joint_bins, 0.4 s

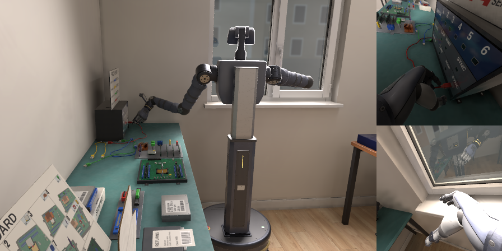R joints 64 66 -74 132 57 -30 90, 450 -72 280, -7 82 -57, 100 9 0, 96, tips 15 -12 123, 21 106 124, 4 106 125, -13 107 122, -28 104 102. L joints 30 19 47 64 -57 -91 149, 352 724 58, 10 71 -70, 98 5 19, 18, tips 15 -24 124, 15 -70 125, 7 -43 74, -10 -40 66, -21 -39 60. Torso joints 788. Base. Camera -1807 424 577, 97 -5 -25, -5 -100 1

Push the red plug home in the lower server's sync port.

128 128 128 128 128 128 128 255 128 128 128 128 128 128 128 128 128 128 128 128 128 128 128 128 128 128 128 128 128 128 29 128 124 128 128 131 128 128 128 128 128 128 128 128 128 128 128 128 128 128
